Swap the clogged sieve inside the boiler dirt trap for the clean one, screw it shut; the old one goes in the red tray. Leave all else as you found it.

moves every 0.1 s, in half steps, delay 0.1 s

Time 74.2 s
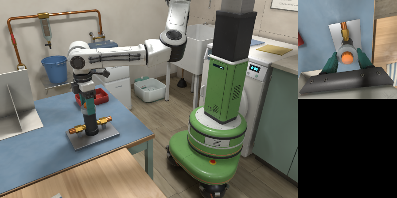C529 R439624451500600500536500407058e521561460

R504500501500612500500
R504500501500612500500
R504500501500612500500e502478492
R504500499500612500500
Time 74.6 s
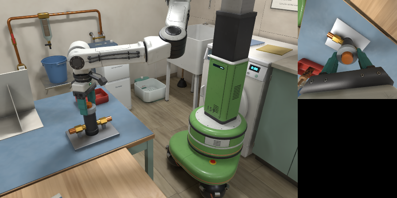C529 R439624451500600500455500410058e521557458

R502500499500612500500
R502500499500612500500
R502500499500612500500e502480494
R502500499498612499500
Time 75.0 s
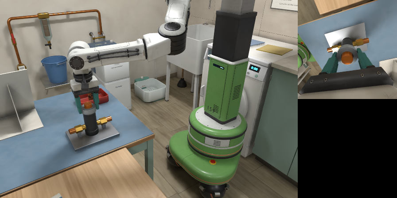C529 R440624451500600500404500472058e521553457

R503500497500612500500
R501500498500606500510
R501500498500574500508e503486497
R501500498500538500500
